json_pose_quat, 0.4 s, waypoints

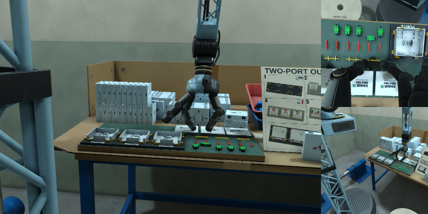R 660 -90 66, -29 -10 -95, -36 93 1, 31, tips 0 -28 176, 30 125 157, 0 26 178, -30 125 157. Base. Camera -257 -421 339, 86 46 -21, 47 -88 1
{"arm": {"position": [0.660, -0.090, 0.066], "rotation": [0.152, 0.179, -0.972, 0.024], "gripper": 0.031, "thumb": [0.000, -0.028, 0.176], "index": [0.030, 0.125, 0.157], "middle": [0.000, 0.026, 0.178], "ring": [-0.030, 0.125, 0.157]}, "base": [0.000, 0.000, 0.000]}

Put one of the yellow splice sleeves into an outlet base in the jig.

{"arm": {"position": [0.655, -0.093, 0.059]}}
